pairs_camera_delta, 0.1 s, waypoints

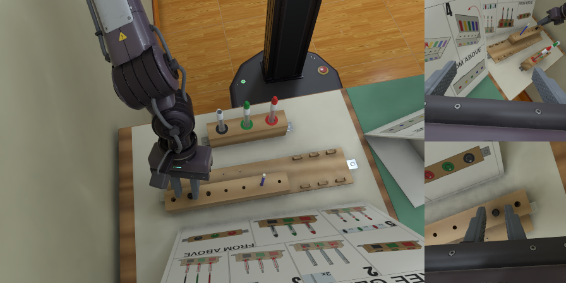R -53 105 619, 5 72 69, -98 -8 15, 26. L 476 -194 501, -55 79 27, -82 -57 -1, 110. Base. Camera 1426, -11 -40 -91

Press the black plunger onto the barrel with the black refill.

R: position x=+1 y=+4 z=+9 | L: position x=+1 y=-1 z=+0 rotation rx=+0.0 ry=+0.4 rz=+0.9 | base forward=+0 left=+0 turn_left=+0.0
